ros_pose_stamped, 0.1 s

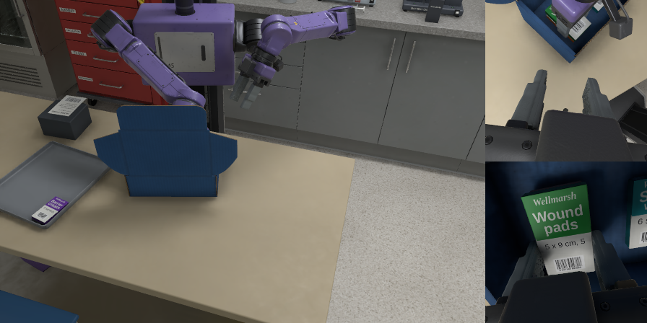R 540 52 886, 0 0 -100, 0 -100 0, 57. L 456 189 1056, 31 -46 -83, -83 -56 0, 44. Base. Camera 1507 191 1716, -76 0 -64, 0 100 0
right_pose: {position: {x: 0.5396, y: 0.0518, z: 0.8855}, orientation: {x: 1.000, y: 0.001, z: -0.002, w: 0.001}}
right_gripper: {position: 0.0569}
left_pose: {position: {x: 0.4561, y: 0.1889, z: 1.0559}, orientation: {x: 0.845, y: -0.449, z: 0.257, w: 0.136}}
left_gripper: {position: 0.0442}
base: {forward: 0.0000, left: 0.0000, turn_left: 0.000}

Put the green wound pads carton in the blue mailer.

right_pose: {position: {x: 0.5400, y: 0.0519, z: 0.8809}, orientation: {x: 1.000, y: 0.001, z: 0.000, w: 0.001}}
right_gripper: {position: 0.0547}
left_pose: {position: {x: 0.4557, y: 0.1891, z: 1.0559}, orientation: {x: 0.845, y: -0.449, z: 0.257, w: 0.137}}
base: {forward: -0.0001, left: 0.0000, turn_left: 0.001}
